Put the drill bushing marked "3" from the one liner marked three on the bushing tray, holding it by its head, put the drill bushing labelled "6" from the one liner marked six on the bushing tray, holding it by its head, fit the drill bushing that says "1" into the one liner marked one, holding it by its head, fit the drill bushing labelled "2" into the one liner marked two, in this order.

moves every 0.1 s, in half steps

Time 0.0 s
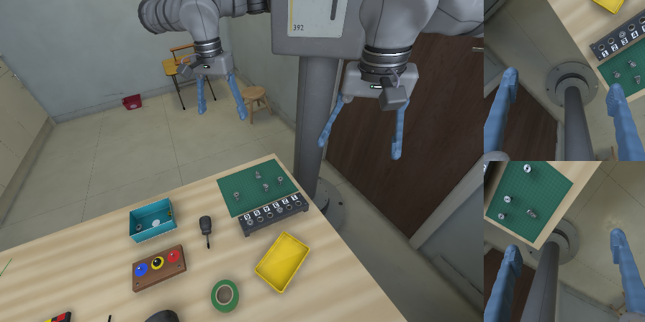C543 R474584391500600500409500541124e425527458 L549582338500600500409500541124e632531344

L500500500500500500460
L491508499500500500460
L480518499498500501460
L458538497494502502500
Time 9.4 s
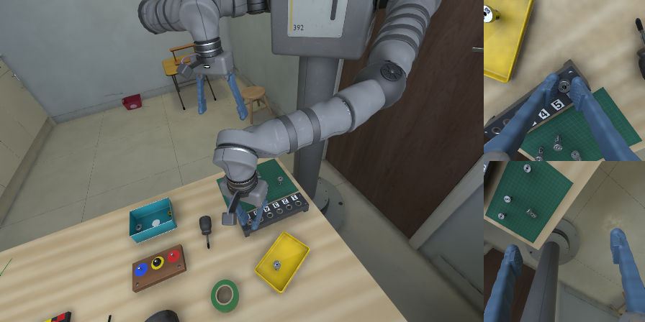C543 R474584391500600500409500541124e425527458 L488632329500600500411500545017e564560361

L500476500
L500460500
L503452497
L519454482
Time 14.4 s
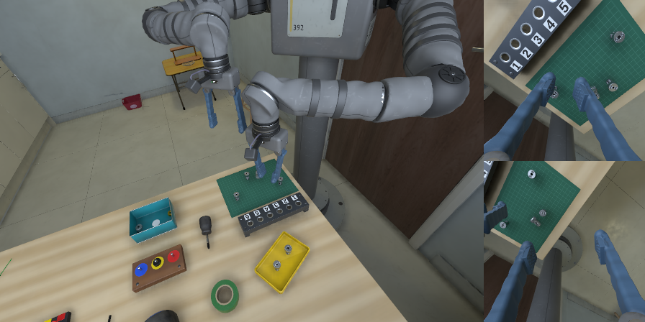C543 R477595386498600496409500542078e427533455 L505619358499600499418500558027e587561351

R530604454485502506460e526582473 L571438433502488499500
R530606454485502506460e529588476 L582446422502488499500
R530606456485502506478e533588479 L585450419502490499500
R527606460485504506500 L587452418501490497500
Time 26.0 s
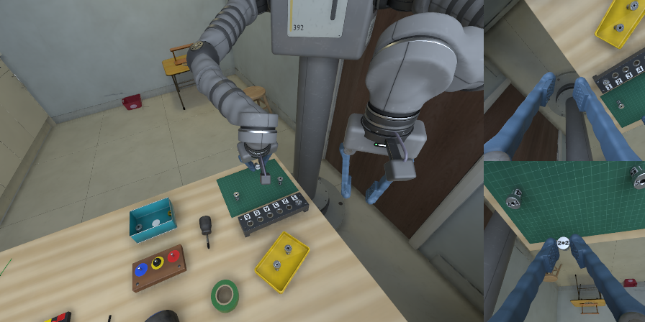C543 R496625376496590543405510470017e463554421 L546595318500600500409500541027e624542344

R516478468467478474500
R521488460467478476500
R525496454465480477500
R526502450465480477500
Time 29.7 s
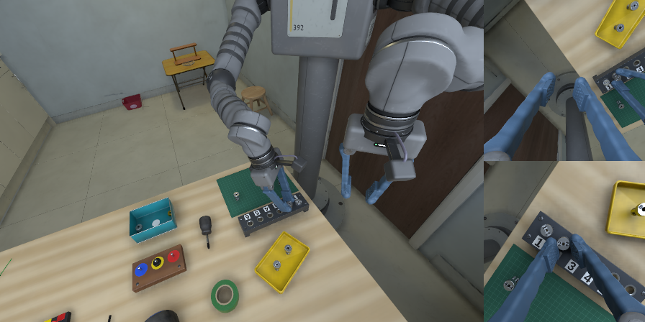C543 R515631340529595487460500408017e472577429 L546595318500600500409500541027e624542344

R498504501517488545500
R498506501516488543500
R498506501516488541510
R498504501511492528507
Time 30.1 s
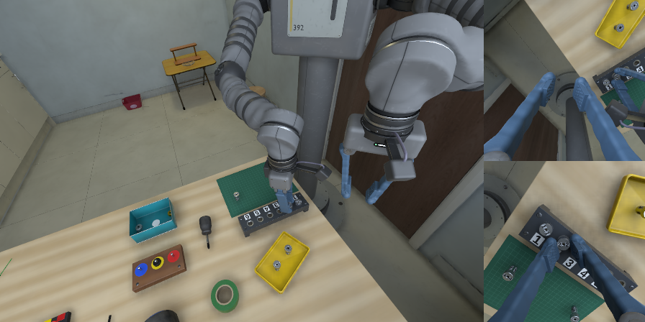C543 R514632340504600499466500406017e481569419 L546595318500600500409500541027e624542344

R500502500506496515500
R500500500
hold
hold
hold
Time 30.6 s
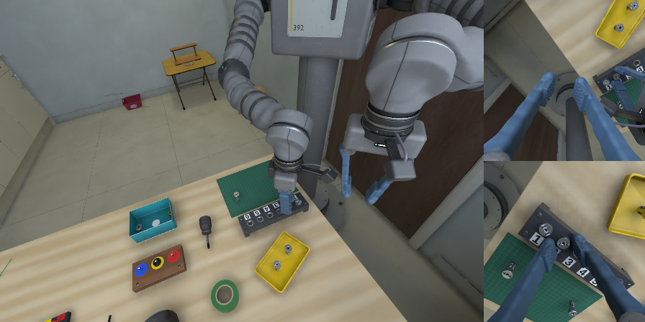C543 R514632340500600500467500406024e484567417 L546595318500600500409500541027e624542344

hold
R500484500
R500462500
R500432500
R500412500
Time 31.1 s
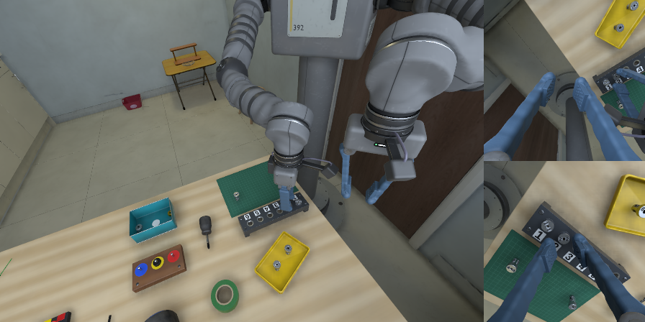C543 R514626340500600500467500406024e483565417 L546595318500600500409500541027e624542344

R499416498
R500434500
R500462500
R500482500
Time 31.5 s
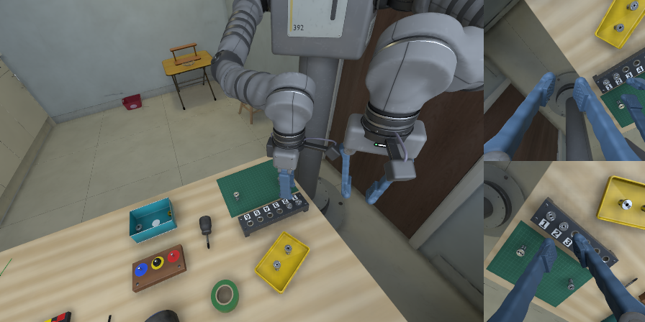C543 R514614340500600500467500406024e480560415 L546595318500600500409500541027e624542344

hold
hold
hold
hold
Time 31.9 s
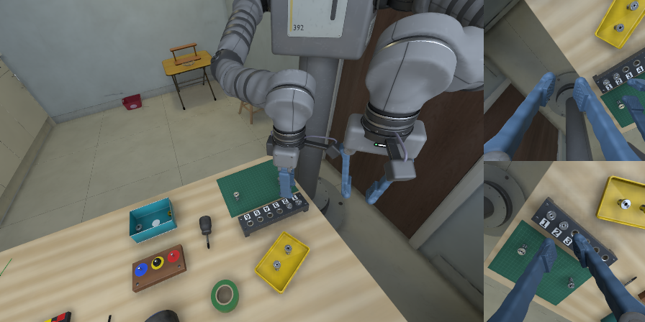C543 R514613340500600500467500406024e481559415 L546595318500600500409500541027e624542344

hold
hold
hold
hold
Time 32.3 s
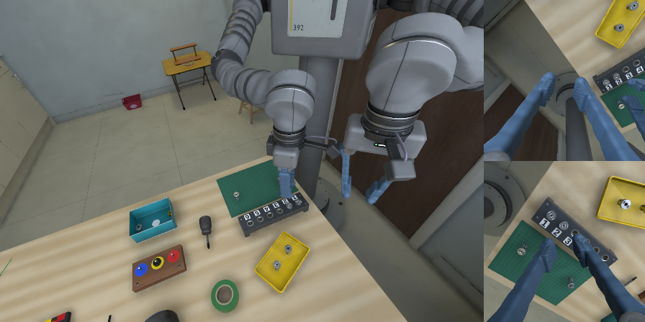C543 R514613340500600500467500406024e481559415 L546595318500600500409500541027e624542344

done
